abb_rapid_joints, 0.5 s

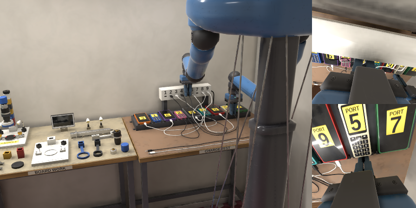R joints -8 12 90 0 -102 8, 510 -155 869, 1 0 -100, 0 -100 0, 8. L joints -13 45 52 0 -98 13, 671 79 963, 1 0 -100, -1 -100 0, 15. Torso joints 744. Base. Camera -1186 739 1608, 91 -22 -34, -25 -97 -3
T_ROB_R: MoveAbsJ [-8.2,12.2,90.0,-0.2,-101.6,8.1], vmax, fine, tool0;
T_ROB_R: g_MoveTo 7.8;
T_ROB_L: MoveAbsJ [-13.1,45.5,52.4,-0.2,-97.5,12.8], vmax, fine, tool0;
T_ROB_L: g_MoveTo 14.8;
Set_torso [744.3];
Set_base [0.0,0.0,0.0];

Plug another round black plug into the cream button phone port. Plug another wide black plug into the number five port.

T_ROB_R: MoveAbsJ [-8.3,12.3,89.7,-0.5,-102.0,8.2], vmax, fine, tool0;
T_ROB_R: g_MoveTo 20.8;
T_ROB_L: MoveAbsJ [-13.1,45.6,52.0,-0.2,-97.4,12.8], vmax, fine, tool0;
T_ROB_L: g_MoveTo 28.6;
Set_base [-0.4,0.0,0.0];
